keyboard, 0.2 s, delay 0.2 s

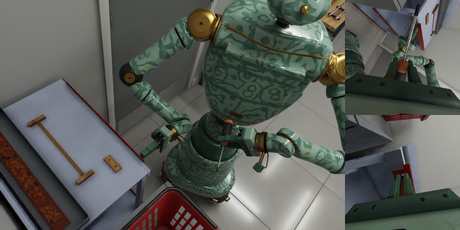R 26 928 461, -70 0 -71, 0 -100 0, 8. L 295 802 466, -75 60 29, -59 -80 12, 26. Base. Camera 1838, 12 81 57, 99 -14 0

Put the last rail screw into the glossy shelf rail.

R> a3 s2 x8 L> x26
